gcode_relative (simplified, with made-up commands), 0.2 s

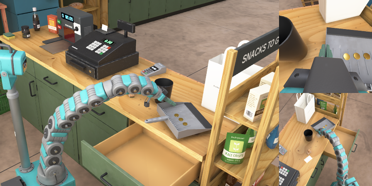R 675 -314 264, 76 -16 -63, -25 -97 -6, 3. Camera -391 -1344 1181, 54 67 -50, 80 -60 4

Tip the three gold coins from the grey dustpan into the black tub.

G91 G1 X2.4 Y14.8 Z41.9 A2.7 B-5.8 C-1.9 S0.0
